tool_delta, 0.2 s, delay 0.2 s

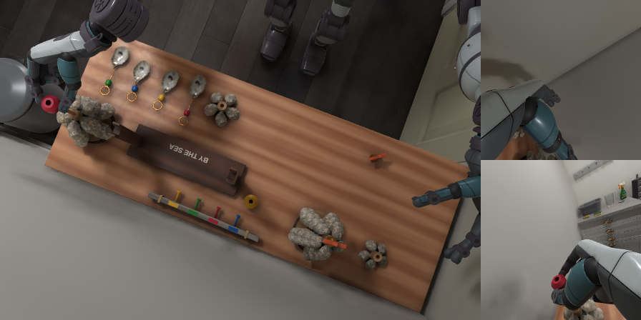R -408 894 197, -28 57 -77, -94 -1 34, 18, tips 22 31 153, 23 82 155, 9 56 79. L 383 832 -69, -80 14 -58, -59 -29 75, 119, tips 21 14 152, 30 -130 154, 6 -130 154. Base. Camera 1166, 0 100 8, 100 0 0

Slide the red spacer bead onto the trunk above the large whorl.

R490498505500500500484t502511498i501489498m500500500 L500500500i500500500m500500500 B500500500
